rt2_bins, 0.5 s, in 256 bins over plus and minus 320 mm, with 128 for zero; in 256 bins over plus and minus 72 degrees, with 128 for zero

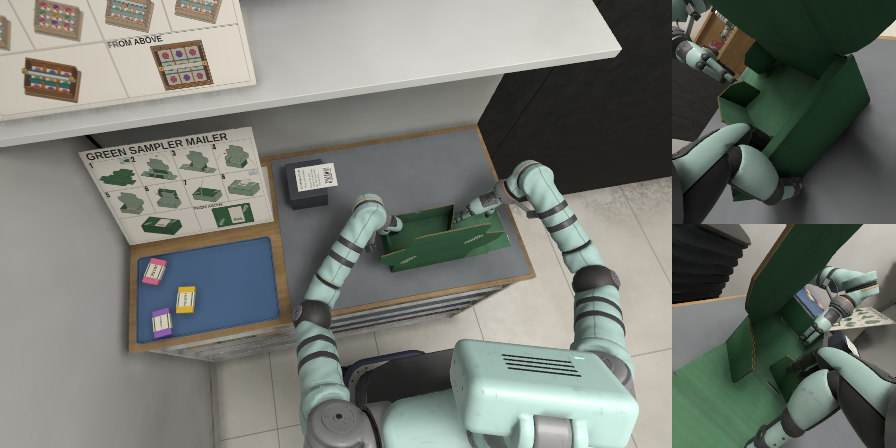R 518 -231 60, 0 3 -100, -2 100 3, 60, tips 13 -11 103, 13 87 104, 6 37 62. L 528 13 24, 9 18 -98, -4 98 18, 13, tips 13 -25 104, 17 -50 104, 3 -52 105. Base. Camera 164 220 1060, 37 -7 -93, -18 -98 0

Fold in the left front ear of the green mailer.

0 140 141 128 128 128 129 61 128 128 128 128 129 128 128 128 128 128 128 128 128 128 128 224 128 128 128 128 127 128 128 128 128 128 128 128
